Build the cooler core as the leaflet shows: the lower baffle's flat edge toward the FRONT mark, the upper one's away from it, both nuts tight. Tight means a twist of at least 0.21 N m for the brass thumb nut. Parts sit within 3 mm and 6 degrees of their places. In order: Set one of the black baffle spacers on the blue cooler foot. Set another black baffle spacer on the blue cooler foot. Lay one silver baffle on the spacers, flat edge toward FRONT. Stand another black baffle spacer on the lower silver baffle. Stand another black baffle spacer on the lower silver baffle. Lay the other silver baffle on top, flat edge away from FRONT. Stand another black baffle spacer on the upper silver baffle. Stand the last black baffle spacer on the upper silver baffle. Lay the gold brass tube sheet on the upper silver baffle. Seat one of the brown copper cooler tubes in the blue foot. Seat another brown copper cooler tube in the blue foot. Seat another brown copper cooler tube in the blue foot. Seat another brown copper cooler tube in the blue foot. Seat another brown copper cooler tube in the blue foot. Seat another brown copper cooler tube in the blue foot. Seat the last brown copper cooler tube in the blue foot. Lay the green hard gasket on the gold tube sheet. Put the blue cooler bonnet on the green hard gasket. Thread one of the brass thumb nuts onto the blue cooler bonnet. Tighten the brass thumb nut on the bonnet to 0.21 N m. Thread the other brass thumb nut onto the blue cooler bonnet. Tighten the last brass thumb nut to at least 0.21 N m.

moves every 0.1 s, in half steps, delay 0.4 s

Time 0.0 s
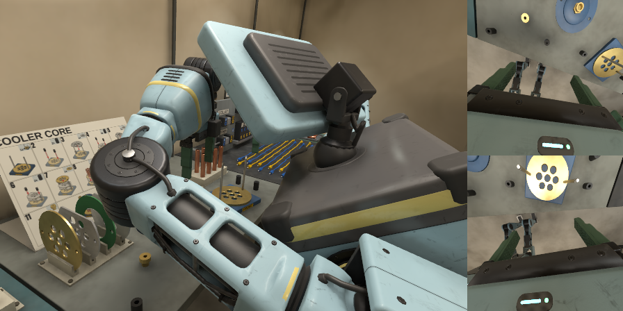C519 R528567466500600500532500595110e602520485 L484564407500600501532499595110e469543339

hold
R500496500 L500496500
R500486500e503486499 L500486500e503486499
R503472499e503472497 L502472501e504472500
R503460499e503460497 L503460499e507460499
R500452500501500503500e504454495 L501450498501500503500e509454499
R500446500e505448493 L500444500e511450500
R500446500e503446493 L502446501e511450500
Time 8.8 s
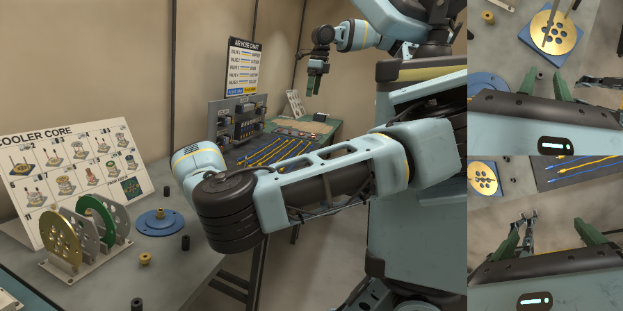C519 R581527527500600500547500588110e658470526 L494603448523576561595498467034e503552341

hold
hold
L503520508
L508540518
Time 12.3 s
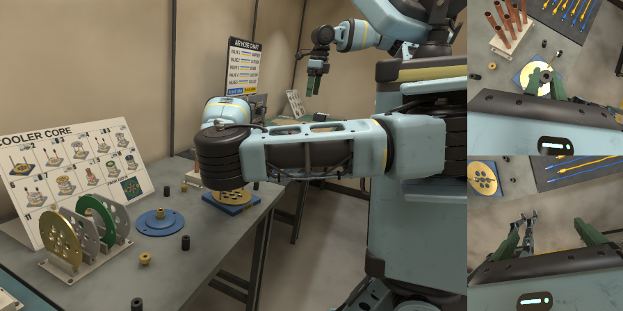C519 R581527527500600500547500588110e658470526 L511573480512574566599500483020e500540367

L501512503
hold
hold
hold
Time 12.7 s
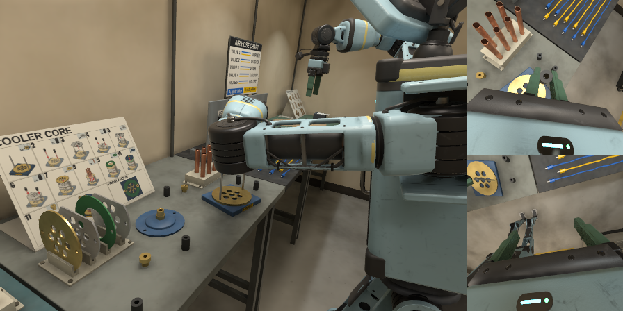C519 R581527527500600500547500588110e658470526 L520575495504574567600499495020e504540382

L501502503
L500506504
L500510504498500499500
L499512502
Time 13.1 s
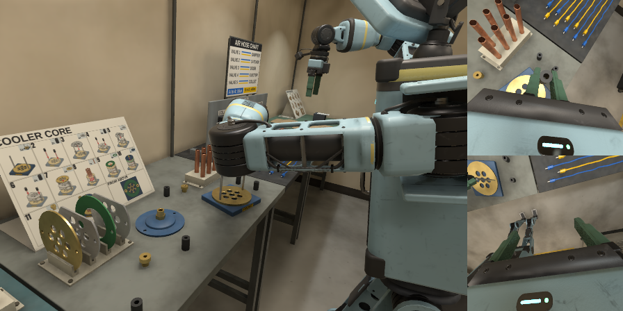C519 R581527527500600500547500588110e658470526 L520577495504574567600499495020e504541382

L500514500
L501514498
L501514498
hold
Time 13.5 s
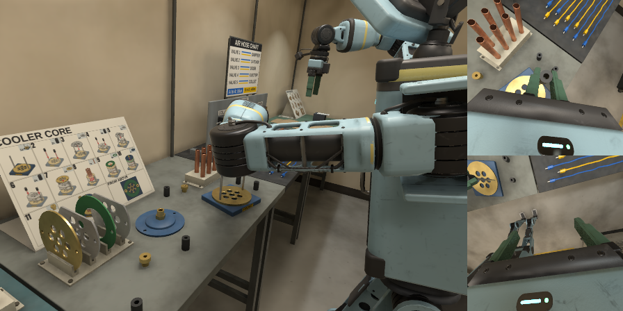C519 R581527527500600500547500588110e658470526 L520578496504574567600499495020e505542383

hold
hold
L501510498
L500506500
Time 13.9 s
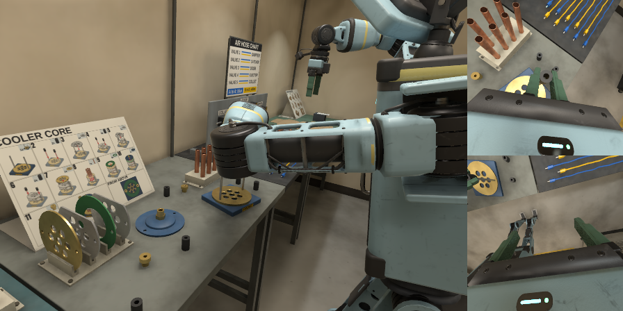C519 R581527527500600500547500588110e658470526 L520579496504574568600499495020e505543383

L500500500
L501492498
L501488498
L500486500
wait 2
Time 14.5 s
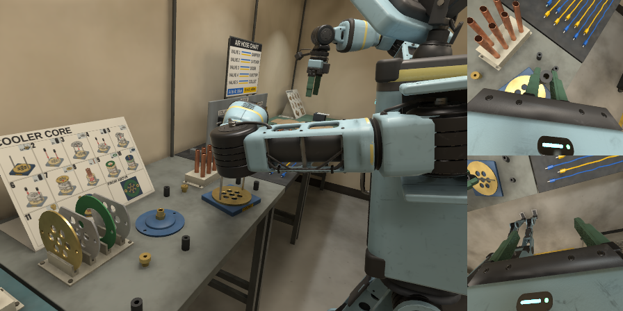C519 R581527527500600500547500588110e658470526 L520579496504574567600499495020e505542383

hold
L500504500
L500508500
L500512500
